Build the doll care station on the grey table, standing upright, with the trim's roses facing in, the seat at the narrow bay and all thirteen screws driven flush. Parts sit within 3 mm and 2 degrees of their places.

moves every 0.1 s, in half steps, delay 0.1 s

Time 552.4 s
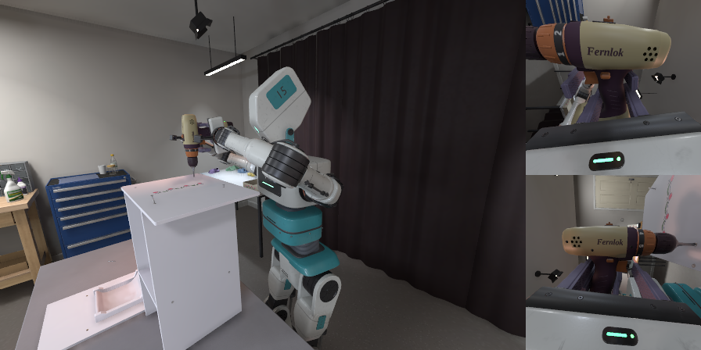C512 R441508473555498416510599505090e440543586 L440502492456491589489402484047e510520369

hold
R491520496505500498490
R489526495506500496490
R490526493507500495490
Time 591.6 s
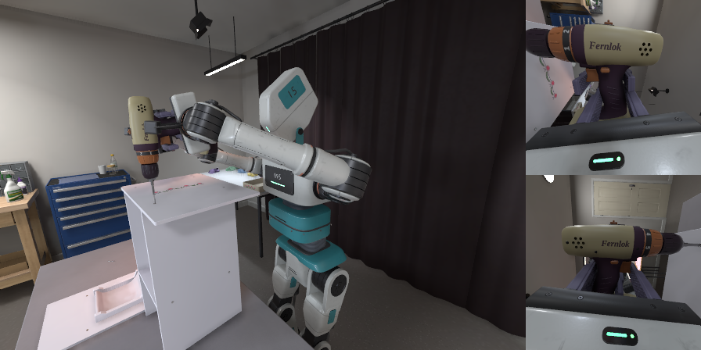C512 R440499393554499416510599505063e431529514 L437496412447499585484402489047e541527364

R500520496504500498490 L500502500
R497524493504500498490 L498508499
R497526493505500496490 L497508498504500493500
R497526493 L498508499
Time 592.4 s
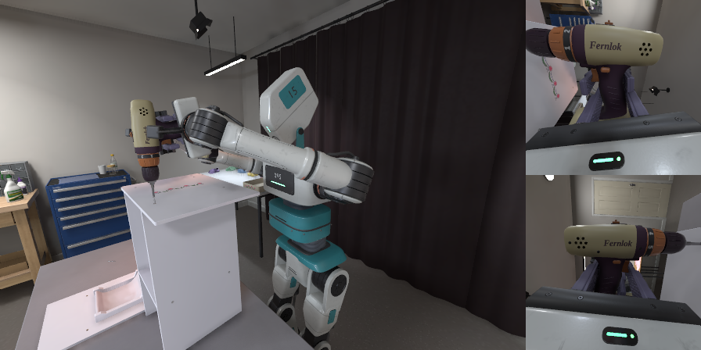C512 R441501393554499416509599505060e431530514 L438498412447498585485402489047e542528363

R495528492 L498510496
R495528492 L496510495
R494526491 L496510495
R494526491 L496508495
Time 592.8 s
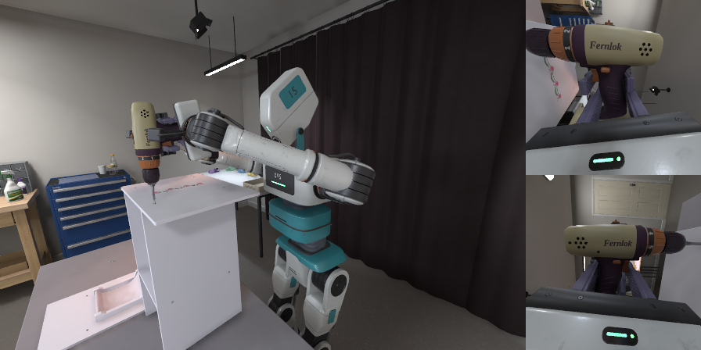C512 R441503393554499416509599505060e430531515 L438500412447498585486402489047e543529363

R495526492 L496508495
R495526492 L497508498
R495526492 L498508496
R495526492 L498508496
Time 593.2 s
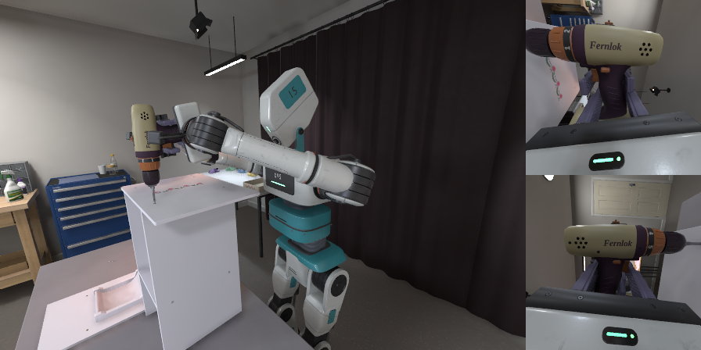C512 R441504393554499416509599505060e430532515 L438501412447498585485402489047e543530362

R495526492 L498508496
R495524492 L498508496
R495524492 L498506496
R495524492 L498506496
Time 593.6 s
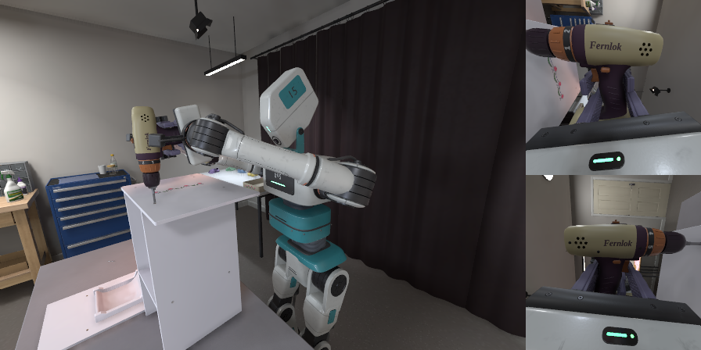C512 R441505393554500416509599505060e430532515 L438502412447498585485402489047e543531362

R495524492 L498506496
R495524492 L498506496
L499506494
hold
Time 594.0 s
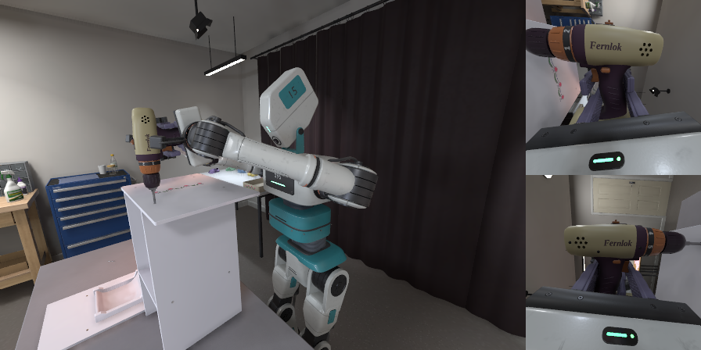C512 R441506394555500417509599505060e430533515 L438503412446498584486402488047e544531362

hold
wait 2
R495524490506504494530
hold
hold
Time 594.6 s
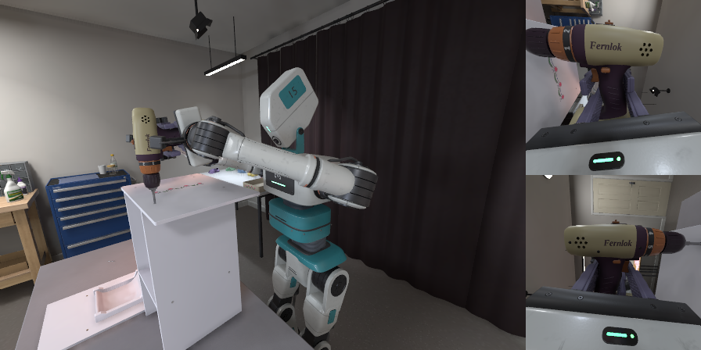C512 R441506394555500416509599505060e430533515 L438503412446498584486402488047e544531362

hold
hold
hold
hold
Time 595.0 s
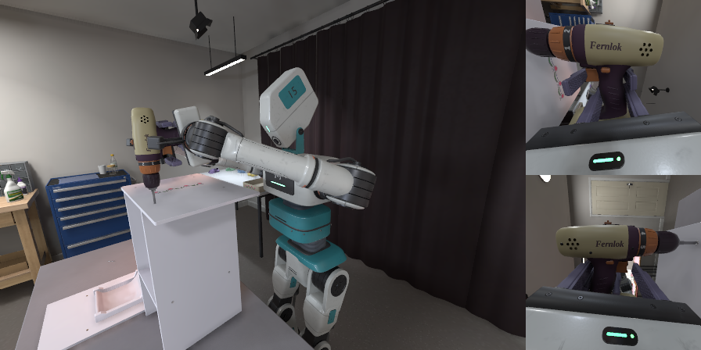C512 R440508393554500416511599507090e429534515 L438503412447498585485402488047e543531362

hold
R497478498499500502500 L498480499500500496500
R497452498497500505500 L498454499499500497500
R503438499 L501426498
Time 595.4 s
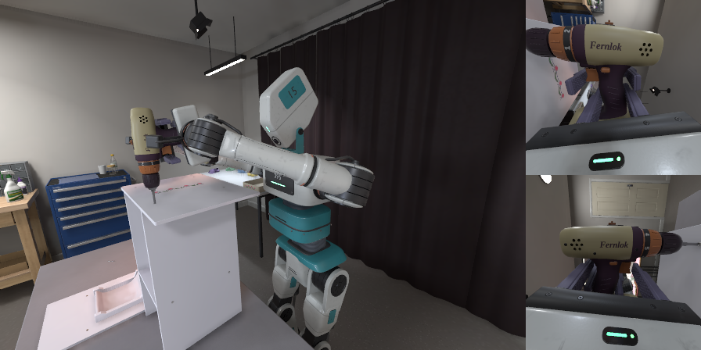C512 R439504392553500415509599506090e431531514 L436501411447500585481402488047e541529363

R507436504 L508414505e489460521
R502436513 L507424507e489462521
R489444521 L502438504e490472520
R469466547 L500462500e493484512
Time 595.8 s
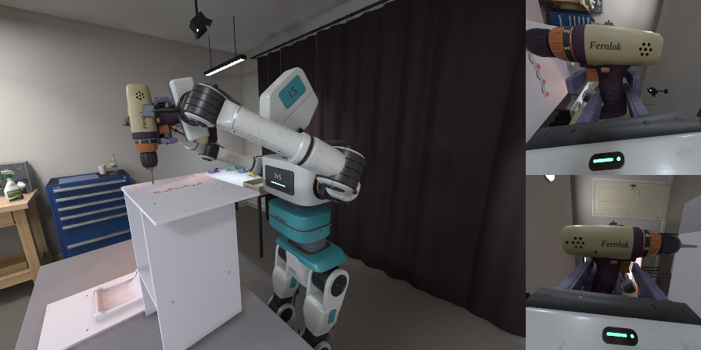C512 R439492394554500416509599506090e434525511 L437487411447499585483402488047e539523367

R455488573
R450496584
R456500579
R465500563
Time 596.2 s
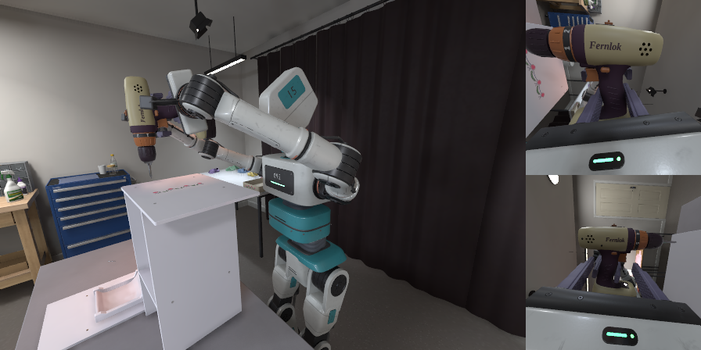C512 R428489410553500415509599506090e431524522 L437485412447499585483402488047e538521368

R476500546
R487500525
hold
hold
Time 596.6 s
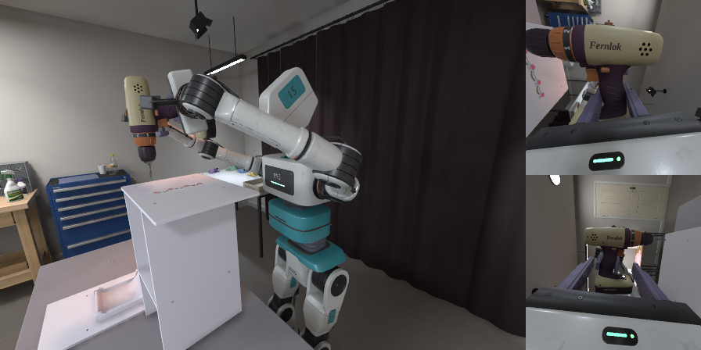C512 R424489417553500415509599506090e430525525 L437485411447499585483402488047e538521368

hold
R503498502 E502500
E517499
E545498
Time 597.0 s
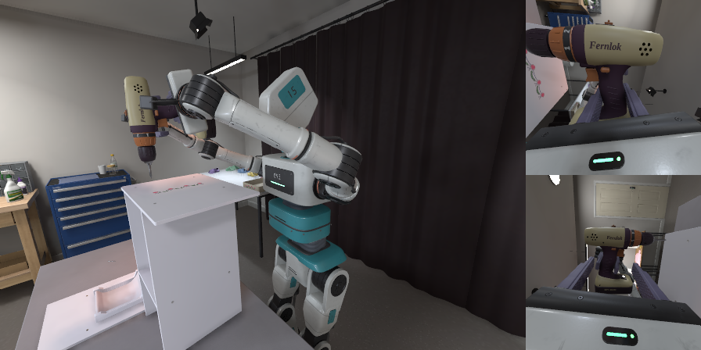C512 R424489416554500416509599506090e430525525 L437485411447499585483402488047e538521368

E579496
E610494
E630492
E637491
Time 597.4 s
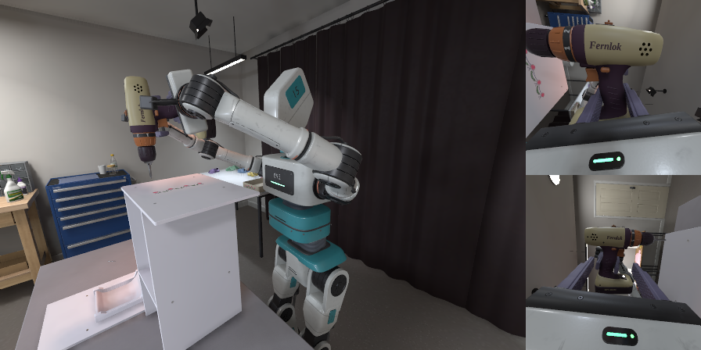C512 R424489416553500416509599506090e430525525 L437485411447499585483402488047e538521368

E629492
E607494
E573496
hold
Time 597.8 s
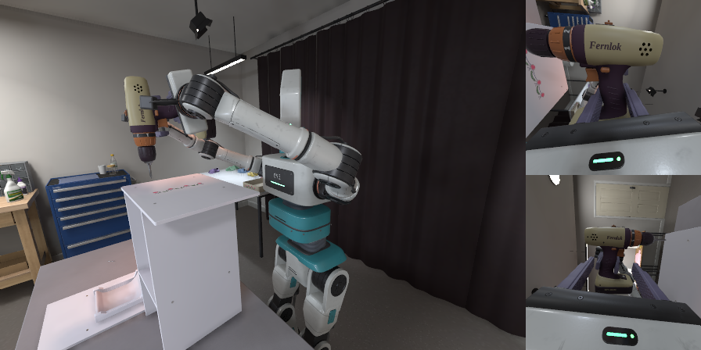C512 R424489416553500416509599506090e430525525 L437485411447499585483402488047e538521368

hold
hold
hold
hold
hold
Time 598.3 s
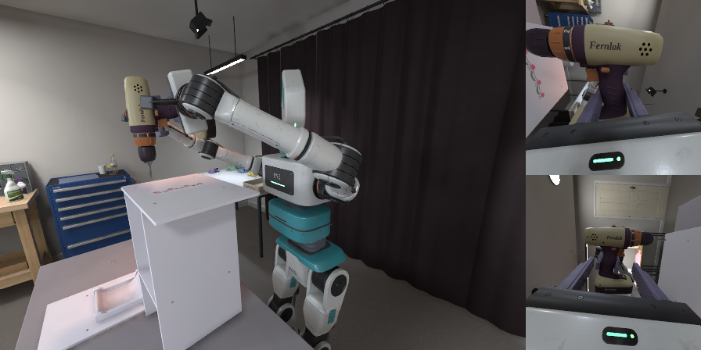C512 R424489416553500416509599506090e430525525 L437485411447499585483402488047e538521368

hold
L485498480502490504500
L465502455506480504500
L448510430510470504500
L441516416512466506500
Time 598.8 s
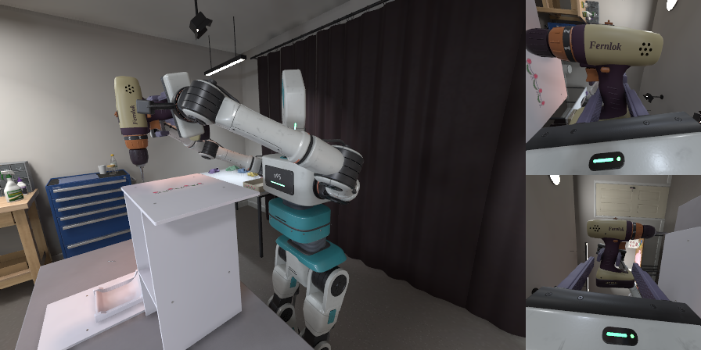C512 R424489417553500415509599506090e430525525 L432486405439495579486402483047e538522367

L441524406510462506500
L443528400510460504500
L451534396508460504500
L457540395506462502500e512520492
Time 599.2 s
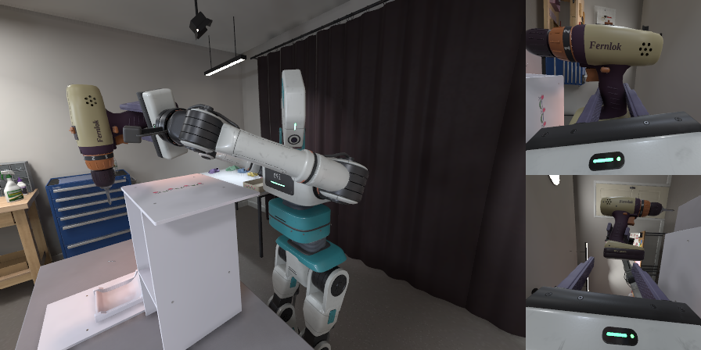C512 R424489416553500415509599506090e430525525 L418493383419487557496404472047e540528364

L463544395504462502500
L469548397502462500500
L477554399500464500500
L483554403498466498500
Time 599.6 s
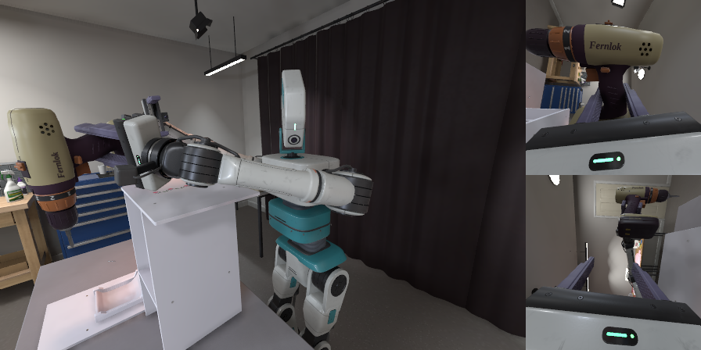C512 R424489416553500415509599506090e430525525 L410505359406485531505405469047e542534361

L489554410498468498500
L495548420496470498500
L500542436496476496500
L502532448496480496500
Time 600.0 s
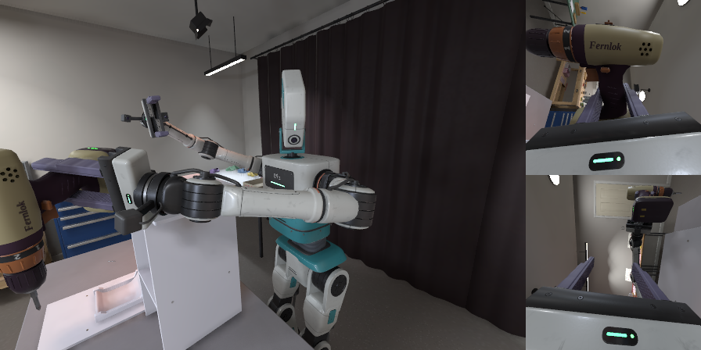C512 R424489416553500415509599506090e430525525 L407519339401488507510404472047e543540360

L503524460496484498500
L503518470496488500500
L504504486498494500500
L502494498
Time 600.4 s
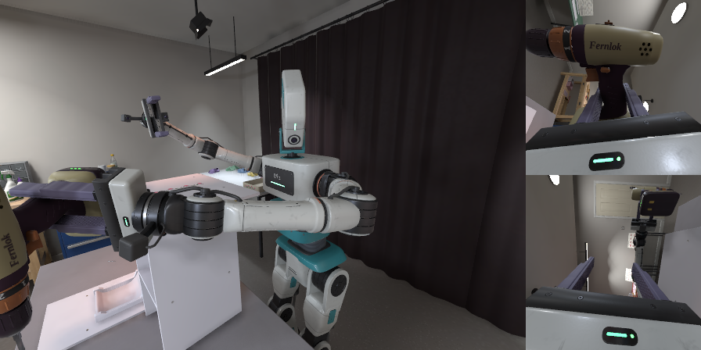C512 R424489416553500415509599506090e430525525 L407526330401489496511404475047e544543359

hold
hold
L502490504498500500500
hold
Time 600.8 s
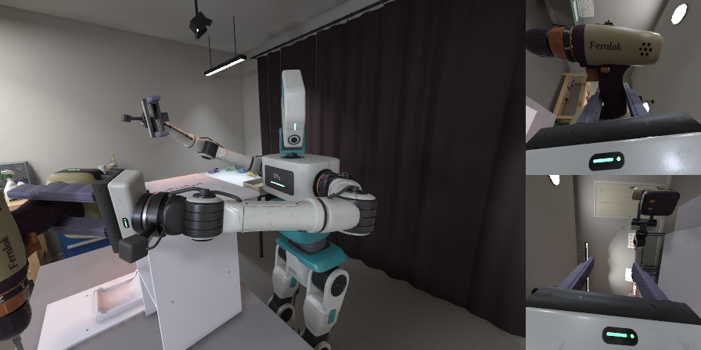C512 R424489416553500416509599506090e430525525 L407526330401490496511404475047e544543359

L504500494496496500500
L505520478496490496500
L509544456494484492500
L512560438492480490500
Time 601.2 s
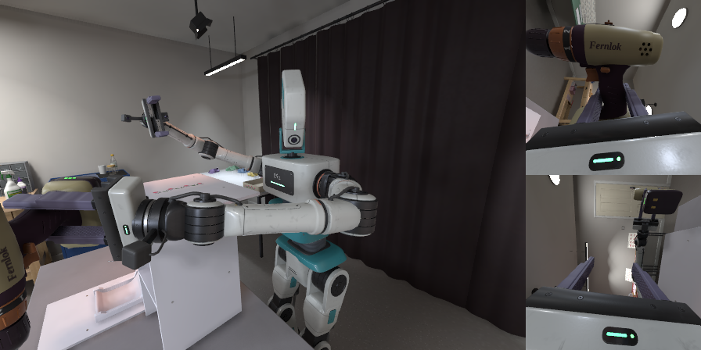C512 R424489416553500416509599506090e430525525 L407530326401492491509403477047e544544359

L516574427488474488500
L522580425486472486500
L530580427486472486500
L536578425486472486500
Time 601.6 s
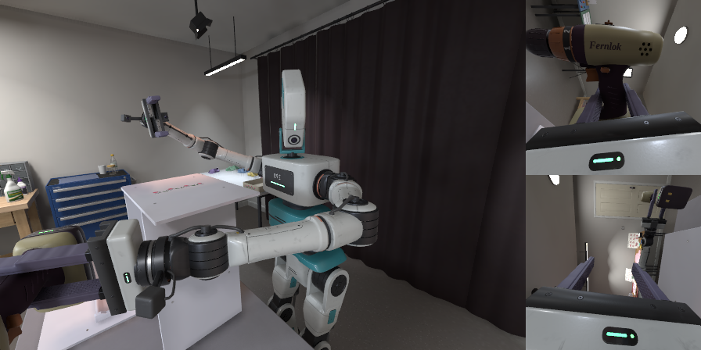C512 R424489416553500415509599506090e430525525 L412551307405501469503401489047e546550358

L542578427484472487500
L548576428481472485500
L554574432479472485500
L560568434477472485500
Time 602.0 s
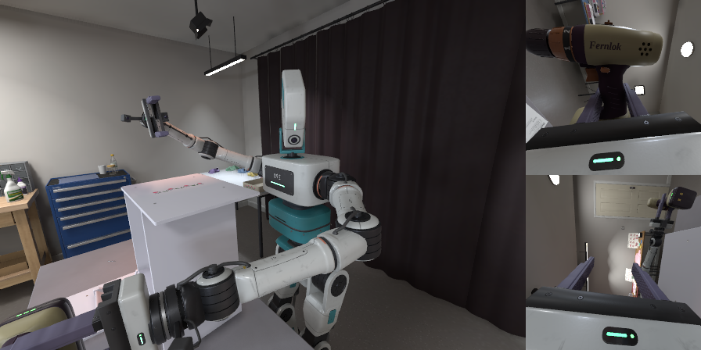C512 R424489416553500415509599506090e430525525 L420568292413505451494400499047e547556357

L564572438477474481500
L566574444477474479500
L566578452475476477500
L569578458475478473500
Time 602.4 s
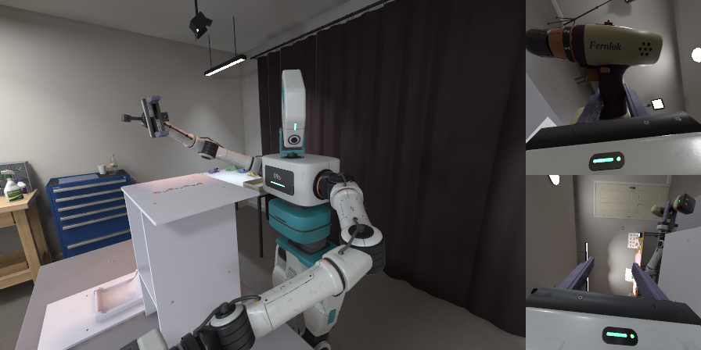C512 R424489416553500415509599506090e430525525 L434586279426507434479403514047e550564358

L573578462475480469500
L577578465473482467500
L579578471471482465500
L579576477469482463500
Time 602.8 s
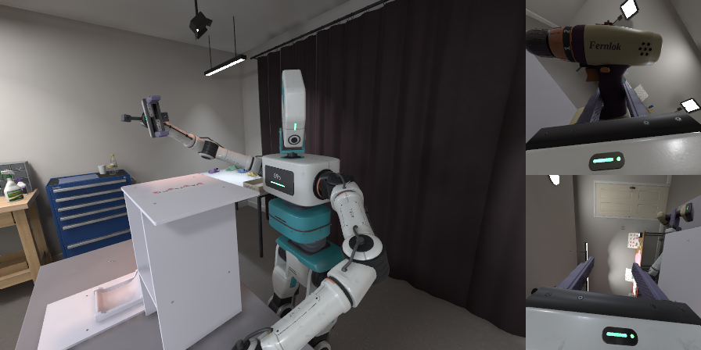C512 R424489416553500415509599506090e430525525 L450605270438508422454415527047e552570358

L580576485469486461500
L580574491469488459500e506524506
L580570495469490457500e506522506
L574564502469492457500e506526508
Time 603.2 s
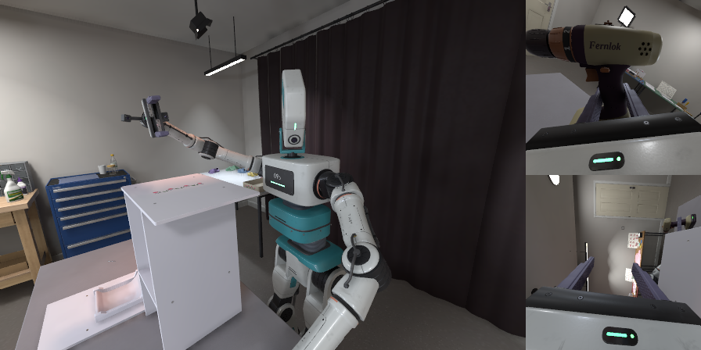C512 R425489416554500416509599506090e430525525 L469626267450505414427444539047e554578360

L570560506471494459500e508528508
L560554510473498463500
L546550508479498471500
L530548507487498480500
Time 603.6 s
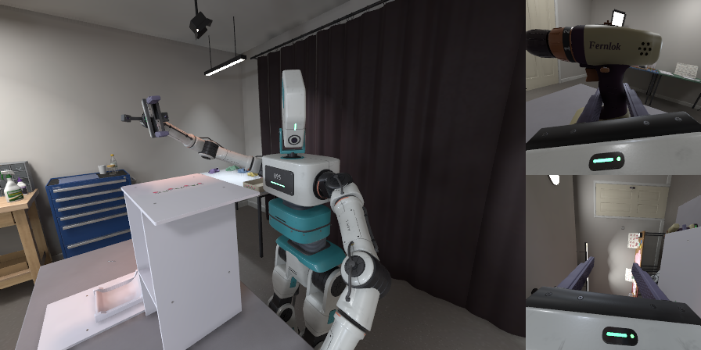C512 R425489416553500416509599506090e430525525 L482640269453501412415474546047e554586363

L514544506494498488500
L508538502496498494500
L504528500
L504518500
